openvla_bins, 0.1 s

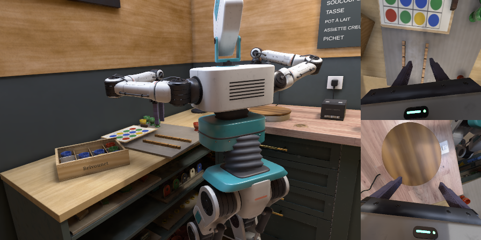R 461 -143 1452, 5 97 25, -92 14 -37, 128. L -119 4 1354, 5 97 25, 33 -25 91, 60. Base. Camera 457, -5 -97 -25

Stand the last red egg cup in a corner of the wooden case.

128 128 128 128 128 128 255 144 125 138 128 128 128 120 128 128 128
